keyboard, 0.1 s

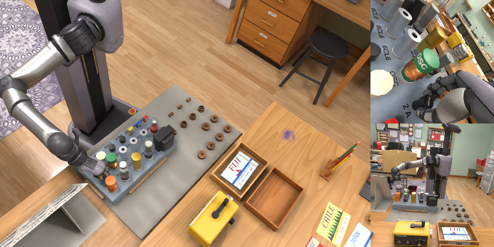R -196 995 442, 0 100 0, 97 0 -25, 18, tips 13 22 105, 20 53 106, 5 52 106, -8 34 55. Base. Camera 1089, 9 82 56, 99 -11 0

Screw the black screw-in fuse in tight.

> e8 x17 thumb 1 5 -2 index 0 -2 -1 middle 0 -1 -1 ring 0 0 -2
